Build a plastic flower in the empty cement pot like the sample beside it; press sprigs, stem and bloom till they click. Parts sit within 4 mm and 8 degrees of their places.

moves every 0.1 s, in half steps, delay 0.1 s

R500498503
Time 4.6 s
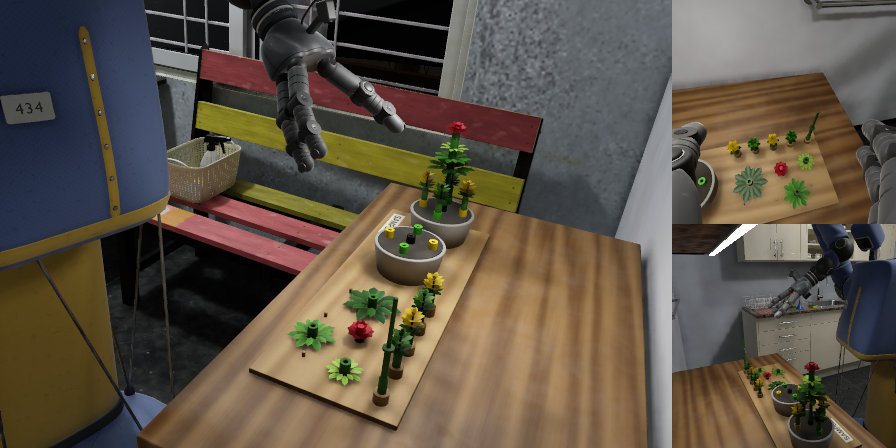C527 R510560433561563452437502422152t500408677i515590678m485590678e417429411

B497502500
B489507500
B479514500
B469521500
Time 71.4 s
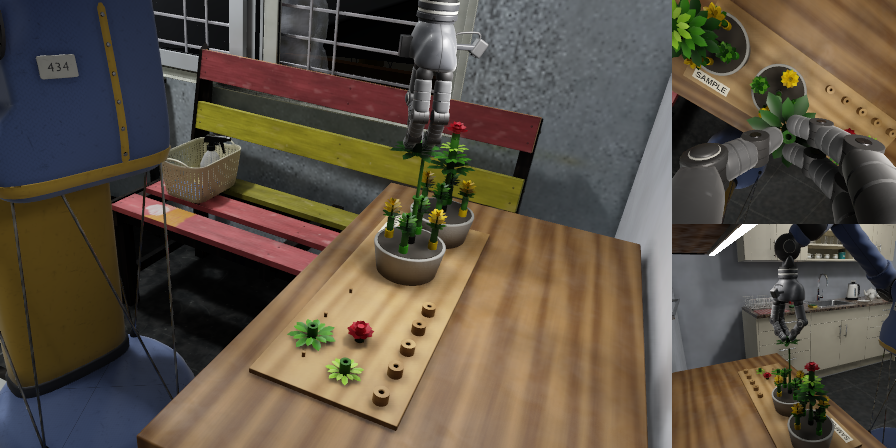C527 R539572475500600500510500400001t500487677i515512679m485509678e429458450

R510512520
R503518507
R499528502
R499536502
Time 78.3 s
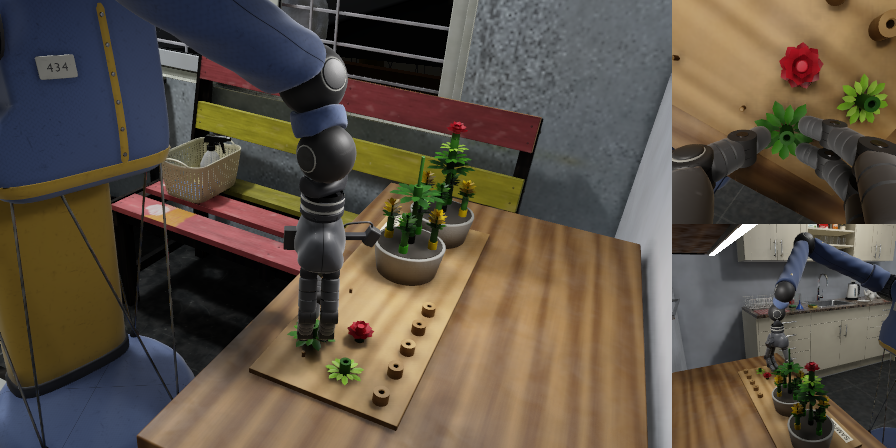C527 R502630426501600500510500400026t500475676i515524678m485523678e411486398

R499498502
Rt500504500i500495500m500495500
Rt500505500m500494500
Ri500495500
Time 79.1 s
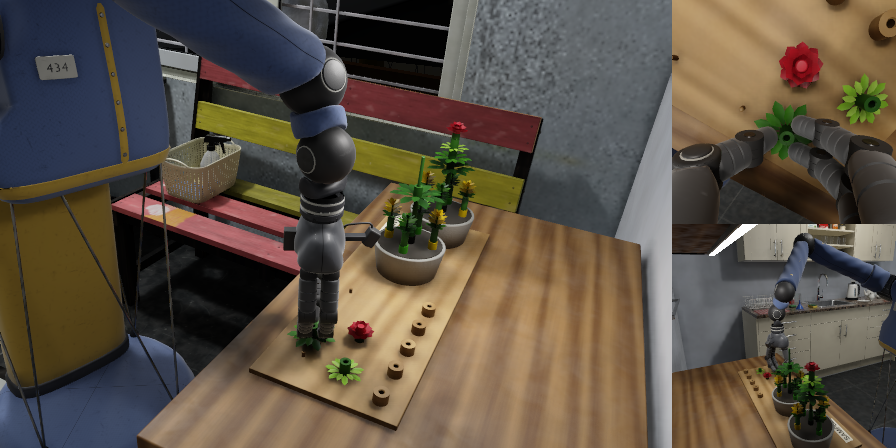C527 R502630425501600500510500400010t500483676i515516678m485515678e411486398

Rt500504500i500494500m500494500
Rt500502500i500494500m500494500
Ri500499499m500498499
Rt500504498i500498498m500497498
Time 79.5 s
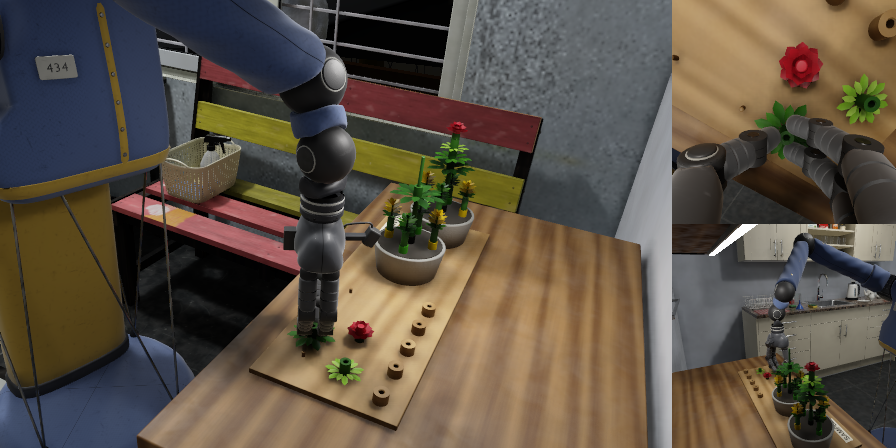C527 R502630425501600500510500400003t500485677i515511679m485510679e411486398

Rt500506498m500497498
Ri500497499m500496498
hold
hold
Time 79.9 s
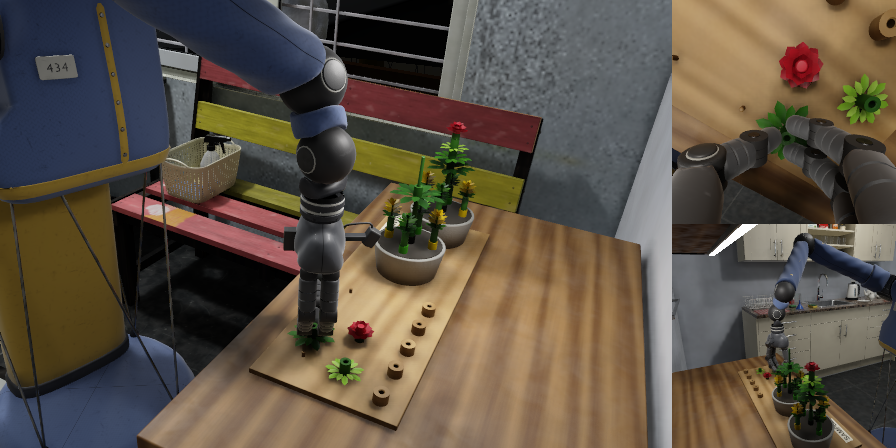C527 R502630425501600500510500400002t500486677i515511678m485510678e411486398

R500478503
R503458507
R513444519
R524438535
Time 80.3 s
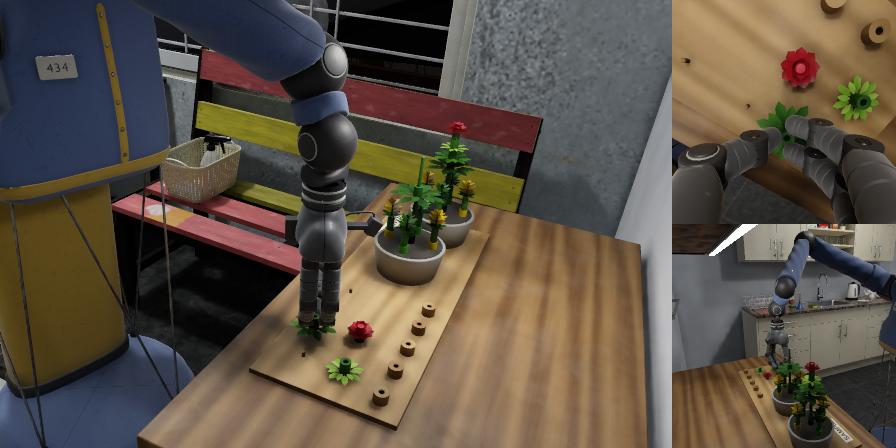C527 R502625426501600500510500400001t500486677i515511678m485510678e409484399

R535432550
R540430558
R542426558
R541426559
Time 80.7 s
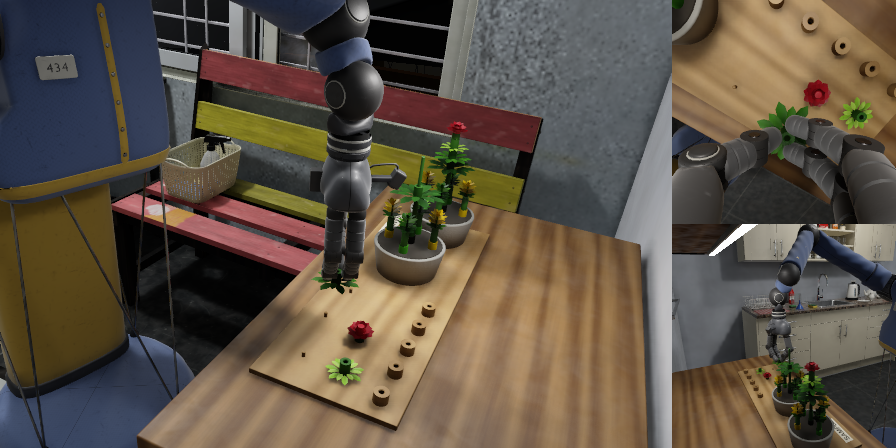C527 R511610437501600499510499400001t500486677i515510678m485510678e413477406

R543426560
R543426560
R543426560
R542426558
